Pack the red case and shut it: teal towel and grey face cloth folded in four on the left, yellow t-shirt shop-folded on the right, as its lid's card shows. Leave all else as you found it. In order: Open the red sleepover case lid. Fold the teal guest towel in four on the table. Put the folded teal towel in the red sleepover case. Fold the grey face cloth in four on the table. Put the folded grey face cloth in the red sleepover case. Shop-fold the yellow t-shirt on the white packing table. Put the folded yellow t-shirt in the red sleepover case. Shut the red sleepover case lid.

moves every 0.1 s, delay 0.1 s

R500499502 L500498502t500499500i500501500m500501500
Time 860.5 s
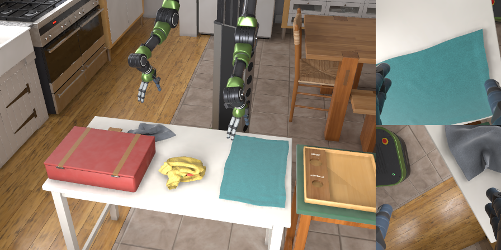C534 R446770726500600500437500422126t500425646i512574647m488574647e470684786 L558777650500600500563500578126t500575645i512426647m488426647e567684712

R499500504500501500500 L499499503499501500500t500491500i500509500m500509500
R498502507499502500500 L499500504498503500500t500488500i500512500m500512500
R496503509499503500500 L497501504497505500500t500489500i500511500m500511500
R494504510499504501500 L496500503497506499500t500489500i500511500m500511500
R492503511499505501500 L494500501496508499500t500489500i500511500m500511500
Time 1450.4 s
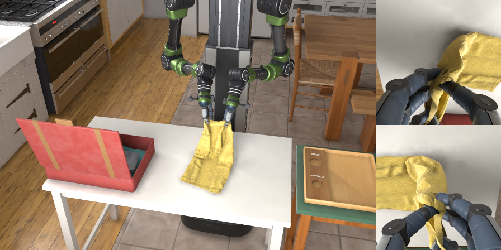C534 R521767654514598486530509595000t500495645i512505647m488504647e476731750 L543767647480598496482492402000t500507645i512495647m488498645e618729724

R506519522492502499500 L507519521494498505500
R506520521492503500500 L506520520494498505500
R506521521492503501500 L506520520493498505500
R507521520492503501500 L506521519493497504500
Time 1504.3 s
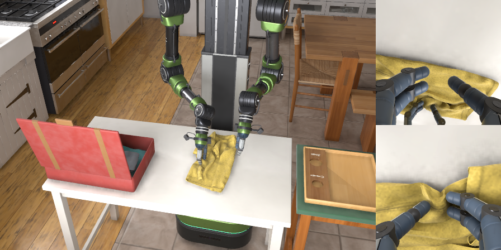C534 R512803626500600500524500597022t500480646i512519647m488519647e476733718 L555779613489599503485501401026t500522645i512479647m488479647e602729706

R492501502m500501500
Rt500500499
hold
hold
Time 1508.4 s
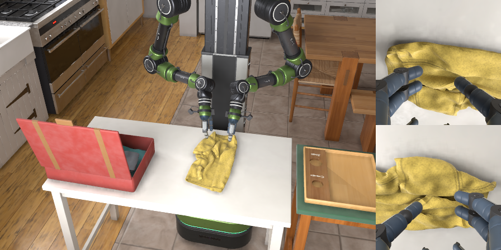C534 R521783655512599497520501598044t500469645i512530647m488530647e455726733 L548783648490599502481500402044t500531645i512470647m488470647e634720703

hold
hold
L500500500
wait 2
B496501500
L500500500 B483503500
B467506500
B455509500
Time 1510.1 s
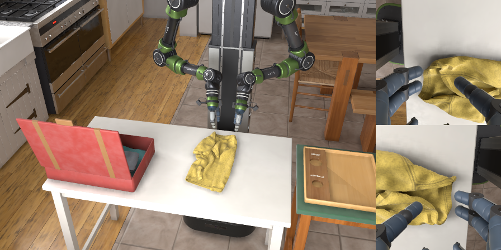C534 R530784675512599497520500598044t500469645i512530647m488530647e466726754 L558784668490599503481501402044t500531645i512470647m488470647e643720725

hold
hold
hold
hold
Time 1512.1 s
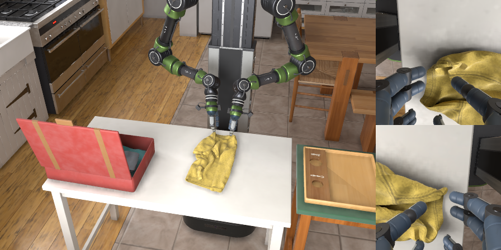C534 R531795682513599496519501598031t500475645i512524647m488524647e460724754 L552795674487599503481501402035t500527646i512474647m488474647e643722717

R501520501 L498521502
R501516501 L499516502
L499510501
hold
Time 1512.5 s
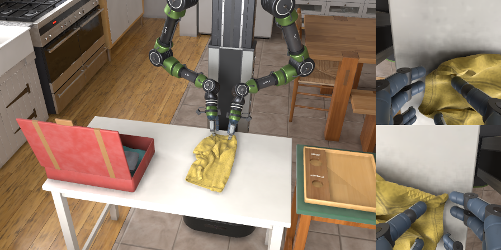C534 R531802682514599497519501598032t500475645i512524647m488524647e461725752 L551802674487599503481501402035t500527646i512474647m488474647e641723715

hold
hold
Lt500501500
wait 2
R500501499t500504500i500495500m500495500 L500501499t500495500i500505500m500505500
R499502498
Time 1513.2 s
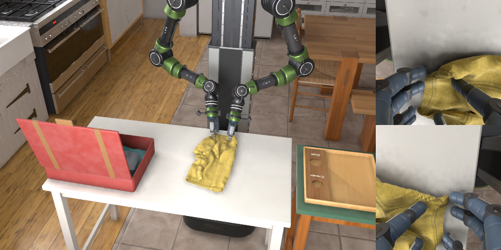C534 R531803683514599497519501598031t500475645i512524647m488523647e461725752 L551803674486599503481500402035t500527645i512474647m488474647e641723715

R499502497t500504500i500495500m500495500 L499501497t500495500i500505500m500505500
R499501497t500504500i500495500m500495500 L499501497t500495500i500505500m500505500
R499500497t500504500i500495500m500495500 L499501496t500495500i500505500m500505500
R499500496t500504500i500495500m500495500 L499501496t500495500i500505500m500505500
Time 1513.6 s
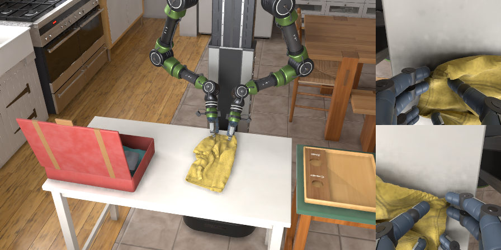C534 R531803682514599496519501598020t500480645i512517647m488517647e462725752 L551803673486599503481500402023t500521645i512481647m488481647e640724715

R499500496t500504500i500495500m500495500 L499501496t500495500i500505500m500506500
R499500496t500504500i500494500m500495500 L499501496t500495500i500505500m500506500
R499500496t500504501i500494500m500495500 L499501496t500495500i500505500m500506500
R499500496t500504501i500494500m500494500 L499501496t500496500i500505500m500506500
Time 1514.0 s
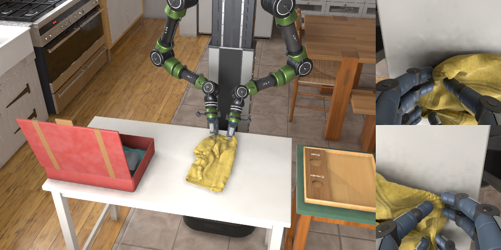C534 R531803681514599497519501598010t500485645i512512647m488512647e463726753 L550803672486599503481500402011t500515645i512486647m488487647e639724716

R499500496t500505500i500494499m500494499 L499501496t500496500i500505500m500506500
R499501496t500506499i500493499m500494499 L499501496t500496501i500506500m500506500
R499501497t500506500i500494500m500494500 Lt500496501i500506500m500506500
Rt500506500i500494500 Lt500495500i500506499m500506499
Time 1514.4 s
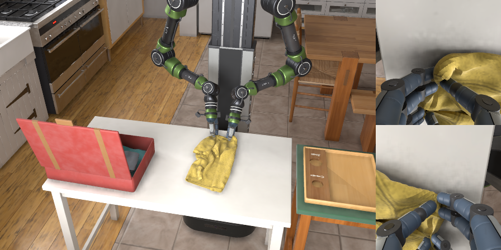C534 R530803679514599497519501598000t500489646i512506647m488506647e464726753 L550803671486599503481500402000t500510646i512492647m488493647e638724717

Rt500501499i500494499m500494499 Lt500494500i500507499m500506499
Rt500514493i500487494m500488494 Lt500494497i500506497m500506497
Rt500526486i500479489m500479489 Lt500482490i500516492m500516492
Rt500533479i500474484m500474485 Lt500472482i500524486m500524486
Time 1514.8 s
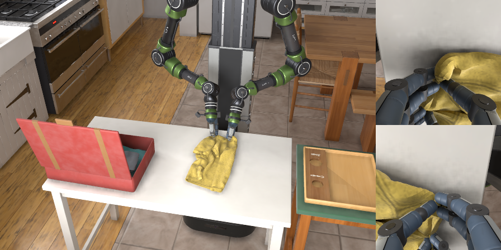C534 R530803679514599497519501598000t500493645i512504647m488500645e464726754 L550803670486599503481500402000t500508646i512494647m488496647e638724717

Rt500529481m500479487 Lt500469480i500526486m500527485
hold
Li500525486
Lm500525485
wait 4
R500498499 L500498500
R500495499 L500496499
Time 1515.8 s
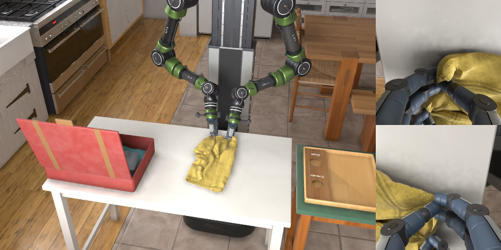C534 R530803679514599497519501598000t500495644i512503647m488499645e464726754 L550803670486599503481500402000t500507645i512495647m488497647e638724717

R499492498 L500492498
R499490498t500526483 L499489498
R499488497 L499488497
R499487497 L499488498
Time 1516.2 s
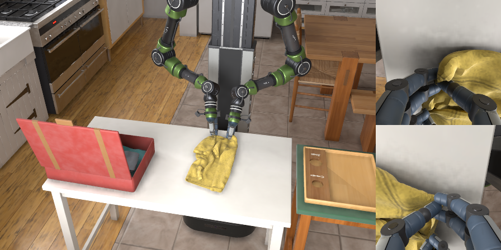C534 R530801678514599497519501598000t500496643i512503647m488499645e464726754 L550801670486599503481501402000t500506645i512495647m488497647e638724718

R499488498m500481488 L499489498
R499490498 L500490498
hold
L500496499
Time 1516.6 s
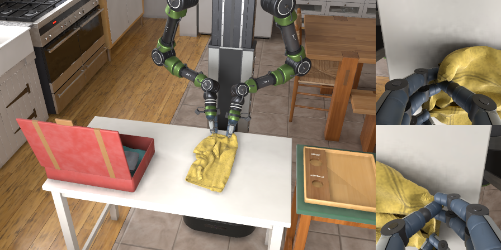C534 R530798678514599497519501598000t500496643i512503647m488498645e464725755 L550798669486599503481501402000t500506645i512495647m488498647e638724719

hold
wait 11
R500497500 L500498500
R500495499 L500496499
R500492498 L499492498
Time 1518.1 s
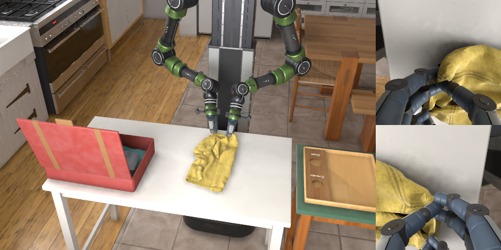C534 R530797677514599497519501598000t500496643i512503647m488499645e464725755 L550797669486599503481501402000t500506645i512495647m488499646e638724719

R500490497 L499490496
R499487495500499501500 L499486495
R499484494 L499484494500501499500
R499482492 L498482493
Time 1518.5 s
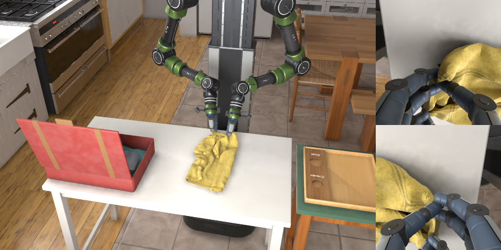C534 R529795677514599497519501598000t500496643i512503647m488499645e465726755 L550795668486599503481501402000t500506645i512495647m488499646e637724719

R499481491500500501500 L498481491
R499481491 L498481491
R498481490 L498481490
R498482490500500501500 L498482490500500499500
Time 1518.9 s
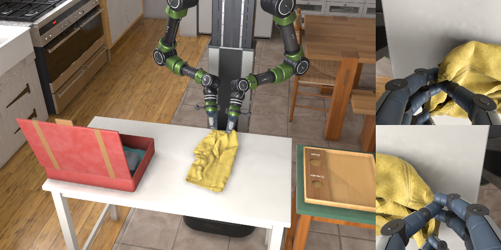C534 R529789674513599497519501598000t500496643i512503647m488499645e467726756 L549789666487599503480501402000t500506645i512495647m488499646e635725721

R498482490 L498482490
R499483490 L498482489
R499482489500500501500 L499483488
R498483488 L499483488500500499500
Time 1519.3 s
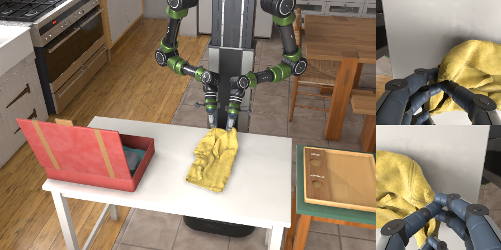C534 R529784671512599497518501598000t500496643i512503647m488499645e469727755 L548784662488599503480501402000t500506645i512495647m488499646e633726721

R498483487 L498483487
R498484487 L498483487
R498484486 L498484487
R499484486500500501500 L498484487499500499500
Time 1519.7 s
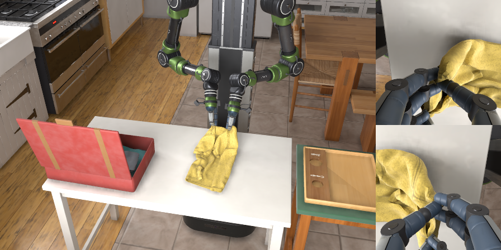C534 R528779667511599497519501598000t500496643i512503647m488499645e472728754 L548779658489599504480501402000t500506645i512495647m488499646e629727722

R499485486 L499485486
R498485486 L498485485
R498486485 L498486485
R498486485501500501500 L498486484
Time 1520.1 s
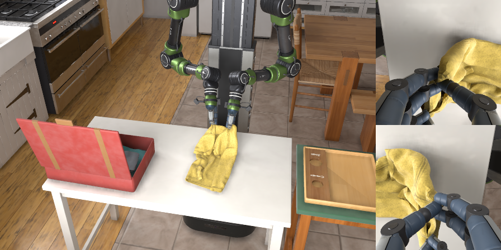C534 R528774663511599497518501598000t500496643i512503647m488499645e476729752 L548774654489599503480501402000t500506645i512495647m488499646e625728721

R498487484 L498487484500500499500
R498487483 L498487484
R498488483500500501500 L498488484
R498488483 L498489483499500499500
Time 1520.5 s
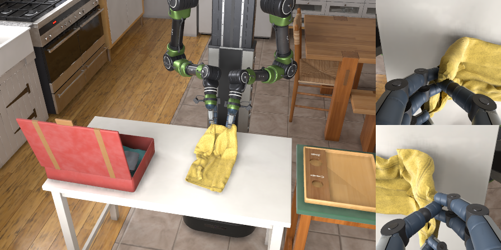C534 R527770657510599498518500598000t500496643i512503647m488499645e481731747 L547770649490599503480501402000t500506645i512495647m488499646e619730719

R498489483500500501500 L498489483
R498491485 L498491485
R498493487500500501500 L498492486500500499500
R499494489 L499494489
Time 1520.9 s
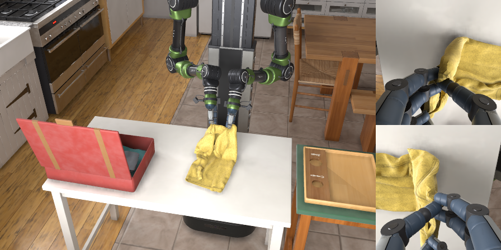C534 R526767653509600498518500598000t500496643i512503647m488499645e483732744 L546767644491600502480501402000t500506645i512495647m488499646e616731717

R499495492 L499495492
hold
R500498498
L500499500
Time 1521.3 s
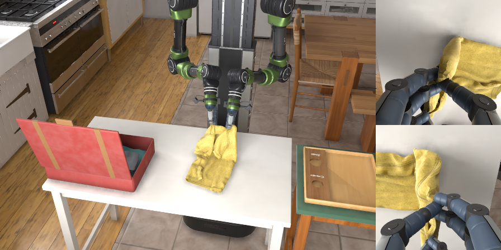C534 R526765649509600498518501598000t500496643i512503647m488499645e485733741 L546765641491600503481501402000t500506645i512495647m488499646e613732715

hold
hold
B504500500
B515501500
B530502500
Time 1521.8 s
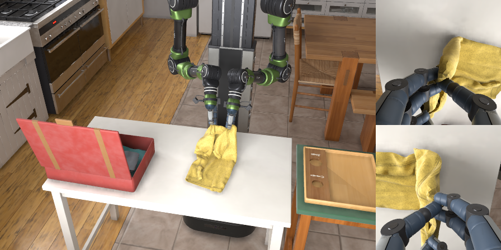C534 R526765649509600498518501598000t500496643i512503647m488499645e485733741 L546765640491600503481501402000t500506645i512495647m488499646e613732715

B542503500
B546504500
B542503500
B529502500
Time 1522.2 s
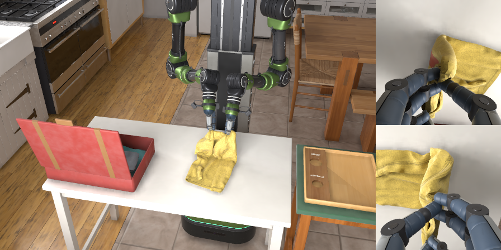C534 R523765634509600498518501598000t500496643i512503647m488499645e483733726 L543765626491600503480501402000t500506645i512495647m488499646e610732700

B513501500
hold
hold
hold
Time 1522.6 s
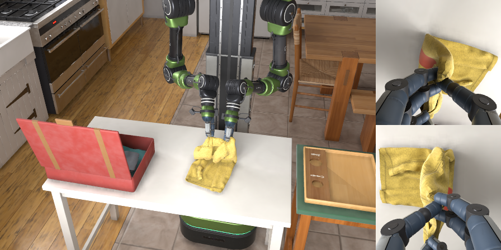C534 R522765626509600498518500598000t500496643i512503647m488499645e481733719 L542765617491600503480501402000t500506645i512495647m488499646e610732693

hold
hold
hold
hold
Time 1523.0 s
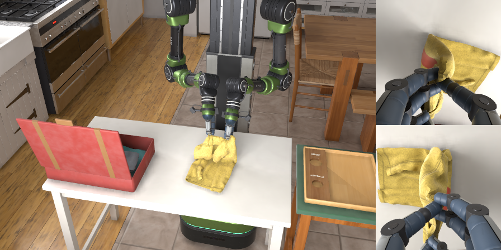C534 R522765627509600498518501598000t500496643i512503647m488499645e482733719 L542765619491600503480501402000t500506645i512495647m488499646e609732693

hold
hold
hold
hold
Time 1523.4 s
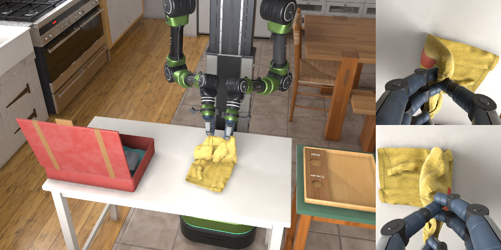C534 R522765627509600498518501598000t500496643i512503647m488499645e482733719 L542765618491600503481501402000t500506645i512495647m488499646e609732693

hold
hold
hold
R500500500 L500500500
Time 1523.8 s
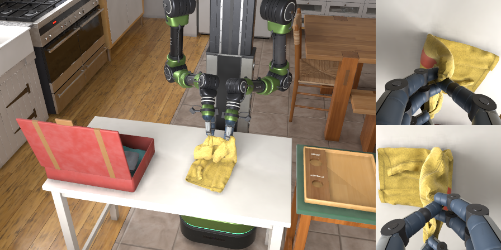C534 R522765627509600498518501598000t500496643i512503647m488499645e482733719 L542765618491600503480501402000t500506645i512495647m488499646e609732693

R499501498 L499501497
R498502494 L498502494
R497503491 L497503491
R497504487 L497504487
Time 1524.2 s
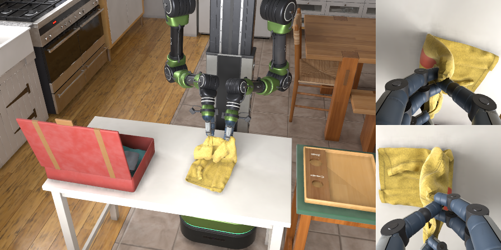C534 R522766626509600498518501598000t500496643i512503647m488499645e482733718 L542766618492600503480501402000t500506645i512495647m488499646e609732692

R496506485 L496505485
R496507483 L496507483
R495507483 L495507483
R495508483 L495508483
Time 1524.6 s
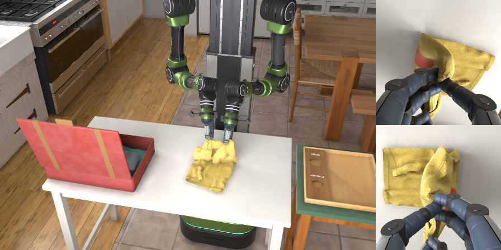C534 R521767622509600498518501598000t500496643i512503647m488499645e484733716 L541767613491600503480501402000t500506645i512495647m488499646e606733690

R495508483500501500500 L495508483499499500500
R495509483 L495508483
R495509484 L496509483
R494509484 L495509483
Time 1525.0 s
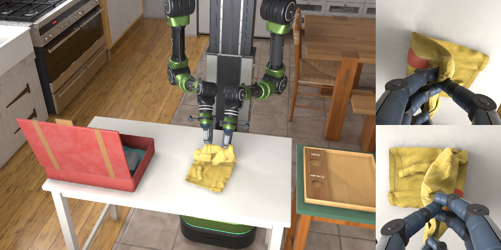C534 R519770616509600498519500598000t500496643i512503647m488499645e486734712 L539770608492600503481501402000t500506645i512495647m488499646e602733687

R494510485 L495510484
R493511485 L494510484
R493511486 L493511485
R493511485 L493511485
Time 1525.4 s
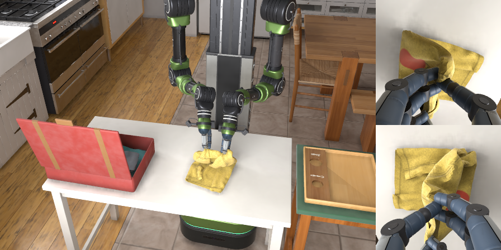C534 R517773611509600498519500598000t500496643i512503647m488499645e487734709 L537773602492600502481501402000t500506645i512495647m488499646e599734684

R492512486 L492512486
R492512487 L492512487
R492512487 L492513487
R491513488 L492513488
